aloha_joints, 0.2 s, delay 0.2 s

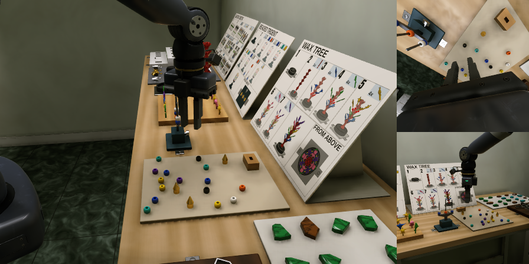R joints 7 38 85 0 57 -31, 524 -59 119, 0 0 -100, 40 -92 0, 24. Torso joints 546. Base. Camera 102 -608 420, 57 70 -43, 77 -63 -1
[0.130, 0.658, 1.478, 0.004, 1.002, -0.540, 0.22, 0.546, 0.000, 0.000, 0.000]

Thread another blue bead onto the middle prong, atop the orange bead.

[0.301, 0.731, 1.537, 0.000, 0.868, -0.709, 0.22, 0.546, 0.000, 0.000, 0.000]
